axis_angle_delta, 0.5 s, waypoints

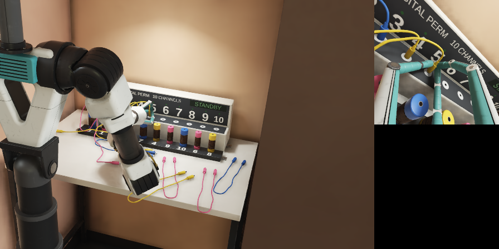R 724 -120 120, 97 -6 -25, -1 -98 20, 4, tips 0 -15 198, 4 3 196, -3 4 198. Base. Camera -886 -646 864, 88 19 -43, 25 -97 8

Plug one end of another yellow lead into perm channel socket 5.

position: 0.0 -0.6 -1.3; rotation: -0.14 0.97 -0.20 0.5; gripper: 5.9; thumb: 0.0 3.7 -1.7; index: -4.0 -2.2 -2.6; middle: 4.0 -3.1 -3.1
base: 0.0 0.0 0.0
